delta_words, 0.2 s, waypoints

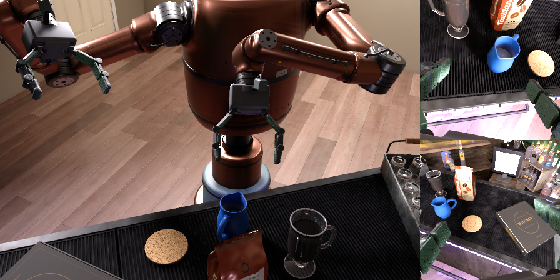R -283 392 701, 48 47 -74, -71 -28 -64, 138. L 84 585 713, -5 71 -71, -100 -2 5, 127. Camera 737, -1 59 81, 100 1 0

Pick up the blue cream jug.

R right 0 tipaway 0 L left 34 down 22 near 15 ccw 3 tipright 1 close 2
